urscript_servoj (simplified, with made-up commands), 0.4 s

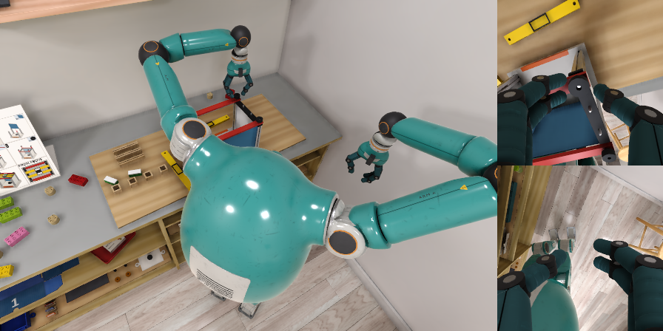R joints -17 139 36 130 128 -63 145, 298 -242 265, 3 1 -100, -6 -100 -1, 31, tips 0 -25 145, 12 23 147, -12 23 147. L joints 93 81 -72 104 -74 94 -6, 430 310 270, -1 -1 -100, 64 -77 0, 31, tips 0 24 145, 12 -23 146, -12 -24 147. Torso joints 487. Base. Camera -393 -124 1001, 56 23 -79, 48 -88 8
right: servoj([-0.3049, 2.4283, 0.6243, 2.2627, 2.2260, -1.0920, 2.5341])
right: rq_move(193)
right: set_thumb([0.000, -0.025, 0.145])
right: set_index([0.012, 0.023, 0.147])
right: set_middle([-0.012, 0.023, 0.147])
left: servoj([1.6241, 1.4198, -1.2528, 1.8149, -1.2964, 1.6333, -0.1091])
left: rq_move(193)
left: set_thumb([0.000, 0.024, 0.145])
left: set_index([0.012, -0.023, 0.146])
left: set_middle([-0.012, -0.024, 0.147])
set_torso([0.487])
set_base([0.000, 0.000, 0.0000])

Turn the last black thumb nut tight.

right: servoj([-0.3054, 2.4291, 0.6244, 2.2624, 2.2263, -1.0917, 2.5340])
right: set_thumb([0.000, -0.024, 0.145])
right: set_index([0.012, 0.023, 0.146])
right: set_middle([-0.012, 0.023, 0.146])
left: servoj([1.6827, 1.4308, -1.3309, 1.8160, -1.2833, 1.6025, 0.8354])
left: set_index([0.012, -0.024, 0.146])
left: set_middle([-0.012, -0.023, 0.147])
